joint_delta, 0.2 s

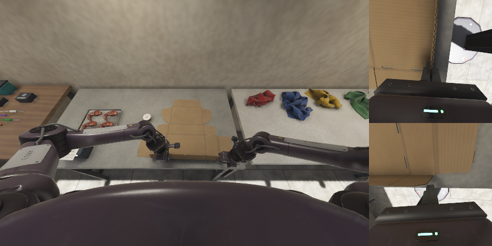R joints 55 66 -102 114 -42 -18 127, 307 -208 848, 2 26 -97, -4 -97 -26, 0. L joints 55 40 -96 102 -57 -26 50, 345 94 838, -1 -17 -99, -100 4 0, 3. Torso joints 858. Base. Head 0 57. Camera 121 -2 1555, 54 0 -84, 0 -100 0

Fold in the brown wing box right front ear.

R506459516476476501525501 L495500497491513500488497 B500500500 E499500
